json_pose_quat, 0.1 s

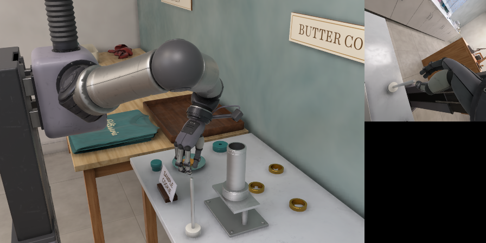R 289 -230 1007, 0 0 -100, -86 -51 0, 17, tips 13 26 103, 20 56 105, 5 56 105, -9 34 55. Base. Camera -6 -982 1488, 31 86 -40, 93 -36 -3
{"arm": {"position": [0.289, -0.230, 1.007], "rotation": [0.001, -0.870, 0.494, 0.000], "gripper": 0.017, "thumb": [0.013, 0.026, 0.103], "index": [0.020, 0.056, 0.105], "middle": [0.005, 0.056, 0.105], "ring": [-0.009, 0.034, 0.055]}, "base": [0.000, 0.000, 0.000]}

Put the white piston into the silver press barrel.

{"arm": {"position": [0.289, -0.231, 1.006], "rotation": [0.000, -0.875, 0.484, 0.001], "gripper": 0.023, "thumb": [0.013, 0.021, 0.104], "index": [0.020, 0.057, 0.105], "middle": [0.005, 0.057, 0.105], "ring": [-0.009, 0.034, 0.056]}}
